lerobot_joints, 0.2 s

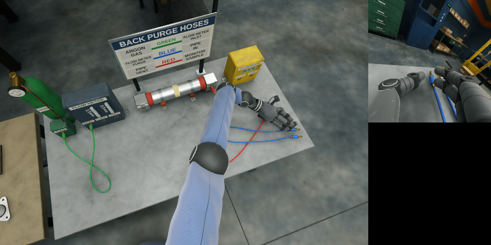R joints 44 32 44 17 82 -5 84, 449 -1063 40, -67 -66 -33, -73 53 43, 19, tips 0 -22 176, 15 20 178, -15 21 178. Torso joints 878. Base. Camera 326 -429 992, 35 -17 -92, -45 -89 -1
{"j1.pos": 44.3, "j2.pos": 31.6, "j3.pos": 43.7, "j4.pos": 16.6, "j5.pos": 82.4, "j6.pos": -4.7, "j7.pos": 83.9, "grip.pos": 13, "thumb_x.pos": 0.0, "thumb_y.pos": -21.6, "thumb_z.pos": 176.3, "index_x.pos": 15.2, "index_y.pos": 20.2, "index_z.pos": 177.7, "middle_x.pos": -15.2, "middle_y.pos": 20.6, "middle_z.pos": 178.3, "t1.pos": 878.2, "forward.pos": 0.0, "left.pos": 0.0, "turn_left.pos": 0.0}

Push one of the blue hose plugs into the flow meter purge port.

{"j1.pos": 42.2, "j2.pos": 30.5, "j3.pos": 43.3, "j4.pos": 21.0, "j5.pos": 82.6, "j6.pos": -6.6, "j7.pos": 81.8, "grip.pos": 13, "thumb_x.pos": 0.0, "thumb_y.pos": -21.6, "thumb_z.pos": 175.9, "index_x.pos": 15.2, "index_y.pos": 20.2, "index_z.pos": 177.6, "middle_x.pos": -15.2, "middle_y.pos": 21.3, "middle_z.pos": 178.0, "t1.pos": 878.1, "forward.pos": 0.1, "left.pos": -0.1, "turn_left.pos": 0.0}
